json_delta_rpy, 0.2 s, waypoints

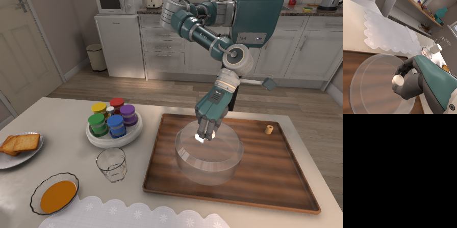R 686 -180 136, 0 -2 -100, 81 -58 1, 23, tips 16 28 124, 24 65 125, 6 67 125, -10 41 58, -21 40 52. Base. Camera 1086 -240 529, -76 -12 -63, -14 99 -2

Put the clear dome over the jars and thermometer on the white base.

{"arm": {"position": {"x": -3.7, "y": -14.3, "z": 34.2}, "rotation": {"roll": 0.0, "pitch": -0.1, "yaw": -0.1}, "grip": 0.08, "thumb": {"thumb_x": 0.0, "thumb_y": 18.0, "thumb_z": -5.0}, "index": {"index_x": -1.0, "index_y": -6.0, "index_z": -2.0}, "middle": {"middle_x": 0.0, "middle_y": -10.0, "middle_z": -3.0}, "ring": {"ring_x": -1.0, "ring_y": 0.8, "ring_z": -0.9}, "little": {"little_x": 0.3, "little_y": 0.1, "little_z": -0.1}}}
